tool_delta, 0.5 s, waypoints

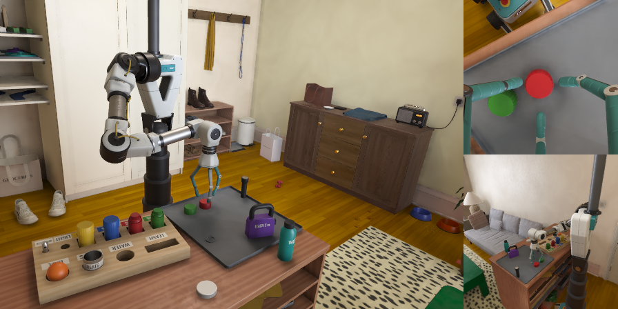R -57 681 1294, 0 100 0, 97 0 -25, 65, tips 0 -39 199, 34 19 200, -34 19 199. Base. Camera 738, 3 35 94, 100 -8 0

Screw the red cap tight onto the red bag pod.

R502496529500500500501t500501500i499500500m501499500 B500500500
